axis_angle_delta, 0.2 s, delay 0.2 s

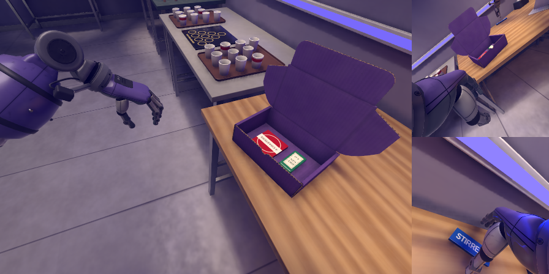R 271 -791 75, 0 1 -100, 4 -100 -1, 96, tips 15 -11 124, 21 104 125, 4 105 125, -13 105 122. L 534 174 126, 0 1 -100, -29 96 1, 47, tips 15 -15 124, 21 -78 126, 4 -78 125, -13 -79 121. Base. Head 0 49. Camera 180 0 472, 65 0 -76, 0 -100 0

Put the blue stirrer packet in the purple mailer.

right position: 0.1 -0.6 -0.7; rotation: -0.34 -0.04 -0.94 2.1; thumb: 0.0 0.0 0.0; index: 0.0 0.0 0.0; middle: 0.0 0.0 0.0
left gripper: 4.7; thumb: 0.0 0.0 0.0; index: 0.0 0.0 0.0; middle: 0.0 0.0 0.0; ring: 0.0 0.0 0.0
base: 0.0 0.0 0.0
head: 0.1 0.0
